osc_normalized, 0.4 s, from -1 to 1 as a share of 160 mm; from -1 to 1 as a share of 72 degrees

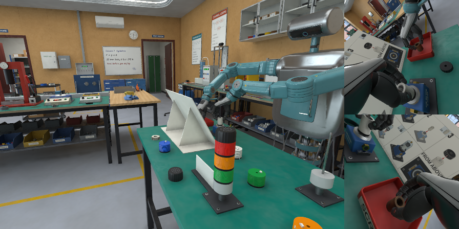R 504 -407 41, 0 0 -100, 90 43 0, 24, tips 15 27 124, 23 66 125, 6 65 125. L 488 -191 101, 1 0 -100, -65 76 0, 22, tips 15 -28 124, 21 -63 125, 4 -67 125. Base. Camera 1084 731 398, -29 -92 -25, -95 31 -2

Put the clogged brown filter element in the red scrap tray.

[0.001, 0.000, -0.003, 0.000, 0.000, 0.000, 0.37, -0.002, -0.038, 0.002, 0.001, 0.033, 0.001, 0.000, 0.033, 0.001, 0.000, 0.002, -0.001, 0.000, 0.000, 0.000, 0.42, 0.001, 0.038, 0.002, 0.001, -0.031, 0.001, 0.001, -0.032, 0.001, 0.000, 0.000, 0.000]
